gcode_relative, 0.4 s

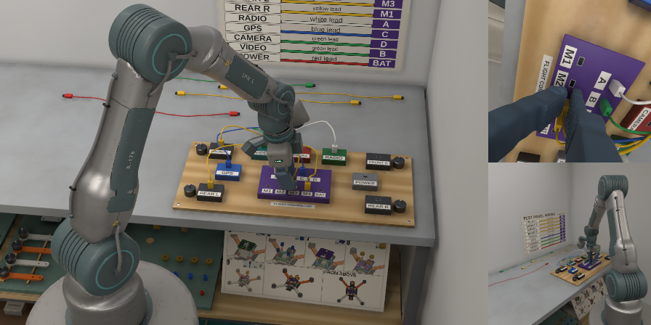R 257 -440 822, 0 -17 -99, 94 -34 6, 6. Base. Camera -950 -66 1964, 74 -17 -65, -24 -97 -3

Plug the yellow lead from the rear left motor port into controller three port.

G91 G1 X-0.1 Y-0.3 Z-2.5 A0.0 B0.1 C0.1 S0.2
